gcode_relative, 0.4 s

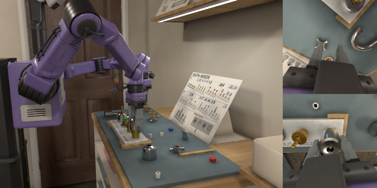R 422 -160 104, -1 0 -100, 25 -97 0, 51. L 513 116 124, 0 0 -100, -49 87 0, 35. Base. Camera 226 -1140 395, 22 96 -17, 98 -22 -1

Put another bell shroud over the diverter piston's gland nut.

T1 G91 G1 X-0.5 Y0.0 Z-23.9 A0.0 B0.0 C0.0 S40.8
